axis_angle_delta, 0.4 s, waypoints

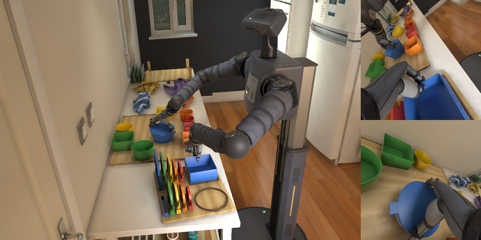R 545 -256 60, 0 0 -100, 79 -62 0, 96, tips 14 -36 107, 20 126 110, 4 125 112, -13 121 113, -28 118 92. L 390 58 63, -3 5 -100, -11 99 5, 0, tips 14 -40 124, 24 -51 126, 6 -52 125, -10 -43 56, -22 -42 51. Base. Camera 563 1279 894, -7 -89 -45, -99 11 -5

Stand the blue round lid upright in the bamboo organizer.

right position: -1.8 8.5 -0.4; rotation: -0.95 -0.30 0.00 0.3; thumb: 0.0 0.2 0.1; index: 0.0 -0.1 0.1; middle: 0.0 0.0 0.0; ring: 0.0 -0.3 0.2; little: 0.0 0.1 -0.1
left position: 0.1 0.1 -0.1; rotation: -0.43 0.90 -0.03 0.9; thumb: 0.0 0.1 0.0; index: 0.0 -0.1 0.0; middle: 0.0 -0.1 0.0; ring: 0.0 0.0 0.0; little: 0.0 0.0 0.0
base: 0.0 0.0 0.0
